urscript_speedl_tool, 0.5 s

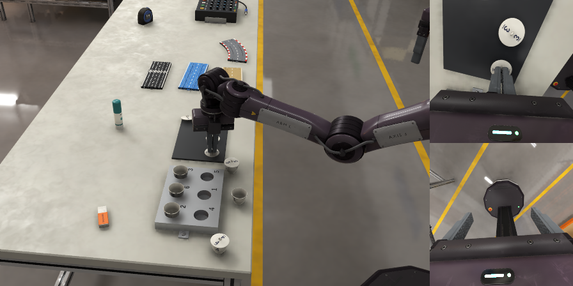R 571 490 1079, 0 100 0, 77 0 64, 110. L 14 769 1014, 0 100 0, 99 0 12, 2. Camera 797, 2 60 80, 100 -3 0

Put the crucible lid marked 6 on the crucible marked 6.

speedl(in_tool([0.000, 0.000, 0.000, 0.00, 0.00, 0.00]), a=5) # right
rq_move(0) # right
speedl(in_tool([-0.002, 0.000, -0.025, -0.01, 0.00, 0.03]), a=5) # left
rq_move(255) # left
